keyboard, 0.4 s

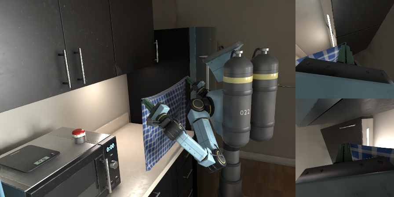R 268 311 1664, -61 -63 48, -55 77 32, 2. L -31 310 1098, -56 -48 68, 57 -81 -10, 2. Camera 1678, -2 26 97, 100 7 0

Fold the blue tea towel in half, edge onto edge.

R> x2 L> x2
